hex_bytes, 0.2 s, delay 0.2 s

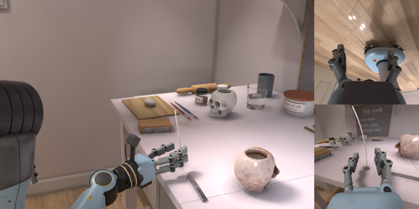R 56 419 809, 80 -14 58, 59 -1 -81, 45. L -492 658 1045, -6 99 -12, 90 0 -44, 104. Camera 1222, 0 33 94, 100 0 0

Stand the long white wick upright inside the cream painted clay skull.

81E7F67C6800800800913800800800800800800000
